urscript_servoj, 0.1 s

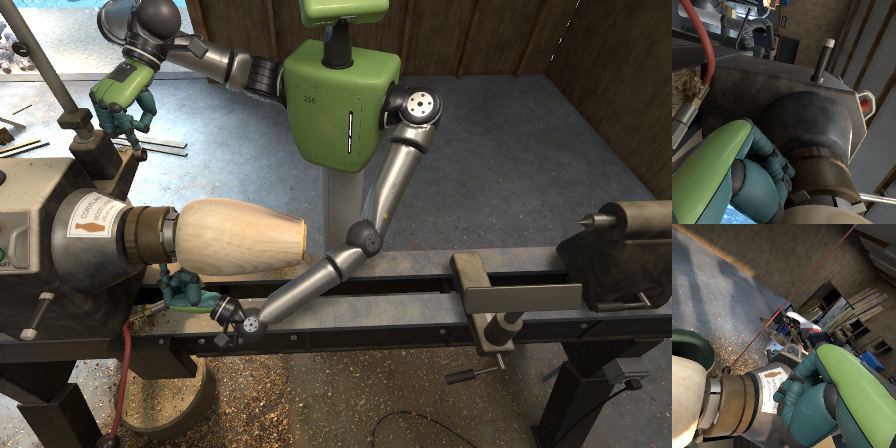R joints 134 52 -95 113 80 -87 63, 517 -212 420, 24 -6 -97, 97 -6 24, 0, tips 21 44 80, 17 47 124, 6 43 75, -10 40 67, -22 39 60. L joints 54 -4 -50 40 155 -61 29, 616 -170 182, -38 -59 71, -54 77 35, 0, tips 21 -44 80, 17 -48 125, 7 -44 74, -10 -40 66, -22 -39 60. Camera 870 317 812, -61 -24 -76, -37 93 1
servoj([2.3424, 0.9028, -1.6542, 1.9670, 1.3904, -1.5101, 1.0921]) # right
rq_move(255) # right
set_thumb([0.021, 0.044, 0.080]) # right
set_index([0.017, 0.047, 0.124]) # right
set_middle([0.006, 0.043, 0.075]) # right
set_ring([-0.010, 0.040, 0.067]) # right
set_little([-0.022, 0.039, 0.060]) # right
servoj([0.9382, -0.0616, -0.8773, 0.6925, 2.7024, -1.0714, 0.5047]) # left
rq_move(255) # left
set_thumb([0.021, -0.044, 0.080]) # left
set_index([0.017, -0.048, 0.125]) # left
set_middle([0.007, -0.044, 0.074]) # left
set_ring([-0.010, -0.040, 0.066]) # left
set_little([-0.022, -0.039, 0.060]) # left

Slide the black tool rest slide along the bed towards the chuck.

servoj([2.3482, 0.9065, -1.6510, 1.9756, 1.3937, -1.5154, 1.0961]) # right
set_thumb([0.022, 0.044, 0.080]) # right
set_index([0.017, 0.047, 0.125]) # right
servoj([0.9561, -0.0652, -0.9209, 0.7128, 2.7593, -1.0858, 0.4755]) # left
set_index([0.021, -0.027, 0.114]) # left
